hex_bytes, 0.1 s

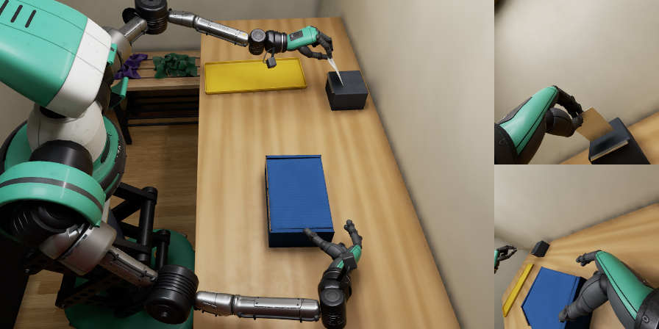R 197 828 472, -35 25 90, 92 27 29, 96, tips 15 -12 123, 24 106 124, 6 106 126, -10 40 66, -21 39 59. L 247 732 1032, 76 64 5, -64 76 -4, 0, tips 15 -43 123, 23 -53 125, 6 -54 124, -10 -43 57, -22 -42 51. Base. Camera 1775, 0 78 63, 100 0 0

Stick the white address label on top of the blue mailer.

80080080080080080000C800800800800800800800800800800800800800800800800800800800800800FFF800800800800800800800800800800800800800800800800800800
